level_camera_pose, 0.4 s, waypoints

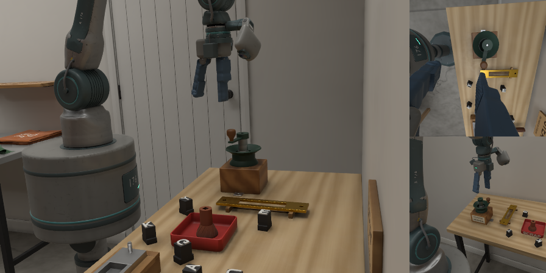R 36 110 1050, 0 100 0, 77 0 -64, 70. Camera 1255, -1 20 98, 100 6 0
R509528512500600500577500436070

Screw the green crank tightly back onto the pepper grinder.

done
